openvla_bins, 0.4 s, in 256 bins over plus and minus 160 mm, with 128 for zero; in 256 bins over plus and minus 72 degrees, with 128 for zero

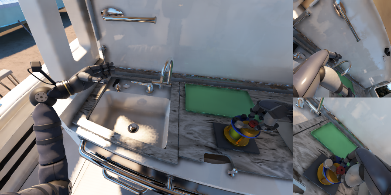R 379 91 464, 0 69 72, 7 -72 69, 7, tips 11 31 124, 15 63 125, 7 43 68, -10 40 60, -21 40 54. L -145 -93 492, 100 -6 -4, 1 66 -75, 96, tips 15 12 123, 21 -106 124, 4 -106 125, -13 -107 122, -28 -104 102. Base. Camera 544, 0 -70 -72

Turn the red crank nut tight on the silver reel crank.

128 127 128 128 147 148 0 129 129 128 128 128 128 128 128 127 128 128 127 128 129 127 128 128 128 128 128 128 255 128 128 128 128 128 128 128 128 128 128 128 128 128 128 128 128 128 128
